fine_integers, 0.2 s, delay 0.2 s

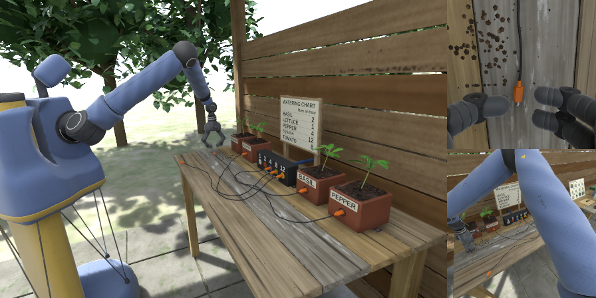R 749 -514 62, -1 0 -100, -66 75 1, 26, tips 0 -25 159, 15 23 160, -15 23 160. Base. Camera -627 -1304 524, 85 44 -29, 44 -89 -7
74864,-51445,6204,11103,-29274,-116,2587,0,-2489,15874,1517,2346,15997,-1517,2349,16013,0,0,0

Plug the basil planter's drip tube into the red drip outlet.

74396,-51762,4855,11050,-29316,-137,2600,0,-2521,15875,1517,2278,15987,-1517,2309,15994,0,0,-1
